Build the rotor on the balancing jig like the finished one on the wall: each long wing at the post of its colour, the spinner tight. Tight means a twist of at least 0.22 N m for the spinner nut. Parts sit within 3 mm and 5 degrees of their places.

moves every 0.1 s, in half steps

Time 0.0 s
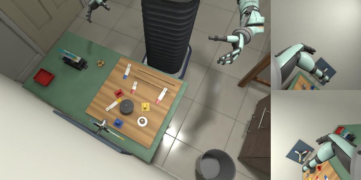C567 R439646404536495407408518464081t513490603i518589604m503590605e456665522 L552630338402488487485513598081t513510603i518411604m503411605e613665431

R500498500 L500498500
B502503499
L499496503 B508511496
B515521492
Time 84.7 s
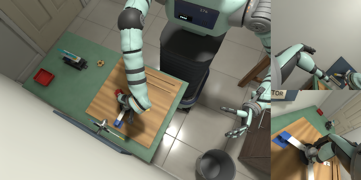C567 R463701313500600500419500559024t512519605i520555606m505555605e481615360 L564670284401488500499512599081t513510603i518411604m503411605e651697363

R498498501499478498500t501498500i500502500m500502500e483494506
R499498503500452500500t501498500i500503500m500502500e463484516
R499496503500424500500t500497500i500504500m500503500
R498496501499404498500
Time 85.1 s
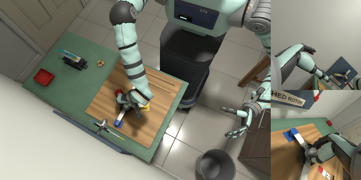C567 R463701313500600501402500518029t512517605i520559606m505558605e475610363 L564670284401488500499512599081t513510603i518411604m503411605e651697363

R501498502499398498500e440470536
R502498503499396498500t500502500i500501500e410494545
R499498503499394498500e390516557
R498498501497394499500
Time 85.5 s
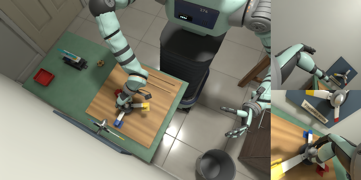C567 R464701313500600501419501441030t512518605i520560606m505559605e457607373 L564670285401488500499512599081t513510603i518411604m503411605e651697363

R498498501497396499500t500502500
R499498503499396498500
R500498504499396498500i500499500e446512554
R499498505499400498500
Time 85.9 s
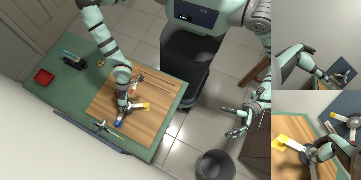C567 R464701313499600501485501401028t512519605i520560606m505559605e442610386 L564670285401488500499512599081t513510603i518411604m503411605e651697363

R498498504499422498500e513474499
R498498501498448497500
R499498498499460498500
R499496498499462498500e549474466
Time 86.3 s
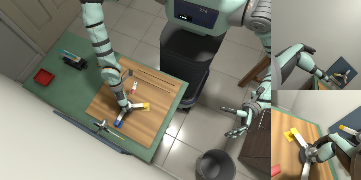C567 R464701312500600499527499404028t513518605i520559606m505559605e448603383 L564670284401488500498512599081t513510603i518411604m503411605e651697363

R498496501500462500500e524494481
R499498503500446500500e505516485
R501498502500418500500e495534484
R499498503500400500500e482560485
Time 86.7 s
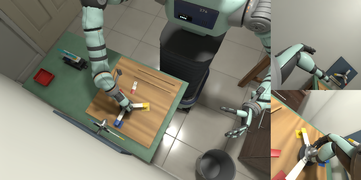C567 R464701313500600500571499430029t513518605i520559606m505559605e450606380 L564670285401488500498512599081t513510603i518411604m503411605e651697363

R499498503500396500500e478580483
R499498503500394500500t500502500e490590476
R497498502500396500500e514592461
R498500504500412500500
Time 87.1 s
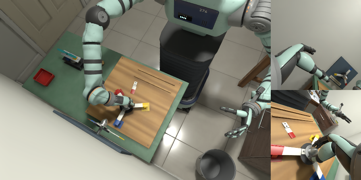C567 R463702313500600500600500501027t513519605i520559606m505559605e449623375 L564670284401489500498512599081t513510603i518411604m503411605e651697363

R501498502499432498500
R503498501499458498500
R504496502500484500500
R502498503500496500500
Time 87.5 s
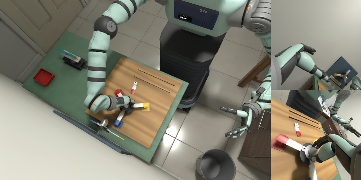C567 R464701313500600500596500527027t513520605i520559606m505559605e455629369 L564670284401488500499512599081t513510603i518411604m503411605e651697363

hold
Rt500502500i500498500m500499500
Rt500506500i500493500m500495500
Rm500495500
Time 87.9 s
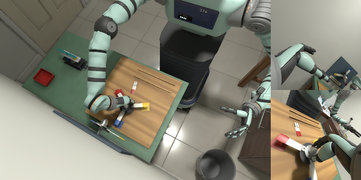C567 R464701313500600500596500527024t513521605i520557606m505557606e455630369 L564670284401488500498512599081t513510603i518411604m503411605e651697363

R500496504t500501500i500498500m500495500
Rt500506498i499495498m500498499
Rt501514496i499492497m500496498
Rt502521493i498488496m500493496
R500498504500516500500t502522493m500492496
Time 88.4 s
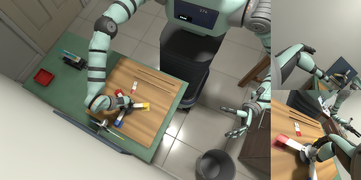C567 R464702313500600500597500526021t512522605i520556606m505555605e455629369 L564670284401488500498512599081t513510603i518411604m503411605e651697363

R500496504500538500500i498488497m500492497
R500496504500564500500
R499496503500588500500
R499496503500602500500
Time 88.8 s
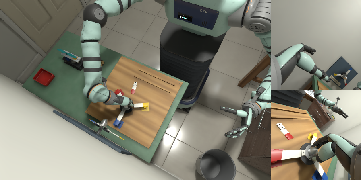C567 R464702313500600501596500471021t511523604i521555606m506555605e446622377 L564670285401488500499512599081t513510603i518411604m503411605e651697363

R501496502499604498500
R501496502497604499500t505521493e493440530
R501496502500604500500
R503496501500606500500
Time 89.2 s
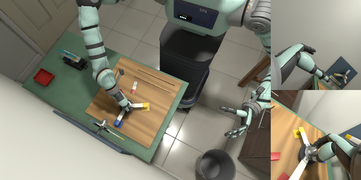C567 R464702313501600501546500411021t511522605i521555606m506555605e444609385 L564670285401488500499512599081t513510603i518411604m503411605e651697363

R503498501500604500500
R502496499500600500500t506522493e572454461
R500496500499594503500e564472463
R500496500499590503500e555486467
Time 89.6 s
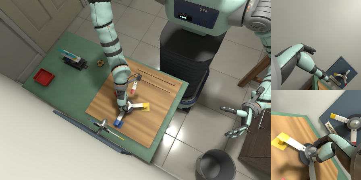C567 R463702313501600499473500404021t512521605i520554606m506554605e457599379 L564670285401488500499512599081t513510603i518411604m503411605e651697363

R500496500501596502500e542500470
R500496500501602502500e525520471
R501496502501604502500e509540472
R501496502503604501500e507550470
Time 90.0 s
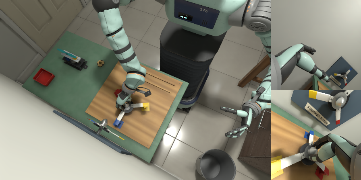C567 R463701313500600499413500450021t512521605i520554606m506554605e462603373 L564670284401488500498512599081t513510603i518411604m503411605e651697363

R501498502502604499500e529544464
R501498502500604500500
R500496500501604502500t506523493
R500498500501596502500
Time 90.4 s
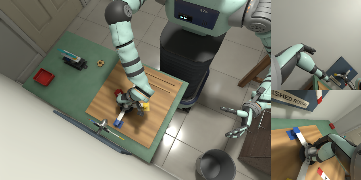C567 R463702313500600500404500527021t512521605i520554606m506554605e471610365 L564670284401488500498512599081t513510603i518411604m503411605e651697363

R499498503500578500500e551532472
R500498500500554500500e551520481
R500496500500526500500
hold
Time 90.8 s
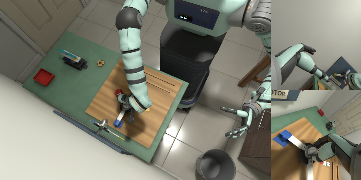C567 R464702313501600500418500557021t513522605i520555606m506554605e479615361 L564670284401488500498512599081t513510603i518411604m503411605e651697363

hold
hold
R498498501498502501500t504515496i499492498m499495498e510504497
R498498501498504501500t501503500i500498500m500499500e513506494
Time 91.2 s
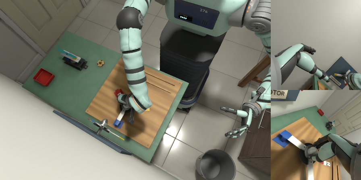C567 R464702313500600500418500557021t513521605i521555606m505554605e480615361 L564670284401488500498512599081t513510603i518411604m503411605e651697363

R498496501500506500500t500499500i500501500m500501500e510510494
R498498501500502500500t500499500i500501500m500501500
R498498501500478500500t501499500i500502500m500502500e484496505
R498498501499452498500t501498500i500503500m500503500e463482516
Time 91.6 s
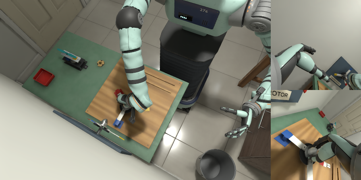C567 R463702313500600501413500549026t513519605i521557606m505557605e480614361 L564671284401488500499512599081t513510603i518411604m503411605e651697363

R498498501499424498500t501497500i500504500m500504500e456468524
R499498503500404500500t500497499i500505499m500502499
R501498502500398500500m500501500e442470535
R501498502499396498500t499500500e411490547
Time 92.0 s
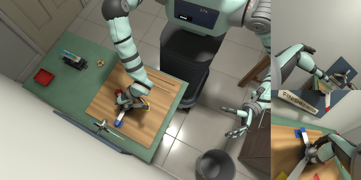C567 R463702313500600501402500479032t513516604i521561605m505559605e469607367 L564670284401488500499512599081t513510603i518411604m503411605e651697363

R501498502499396498500t500502500i499500500e391516559
R499498503497396499500i499498500
R498496501496394498500t500502500
R499496503499394498500
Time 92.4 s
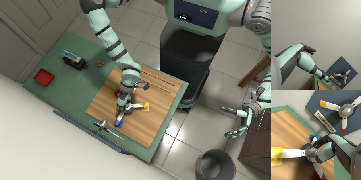C567 R464702312500600501448500415030t513518605i520560605m505559605e448610380 L564670284401488500499512599081t513510603i518411604m503411605e651697363

R499498505499396498500e449510552
R500500504499400498500
R499498503499422498500t500501500e513474499
R498498501499448498500
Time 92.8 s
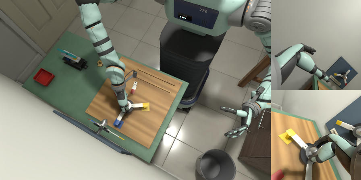C567 R464702313500600500511500401029t513519605i520560605m505559605e443608387 L564670285401488500498512599081t513510603i518411604m503411605e651697363

R497498499499460498500
R499494498499462498500e549474466
R498496501500462500500t499500500
R499498503500442500500e505516485
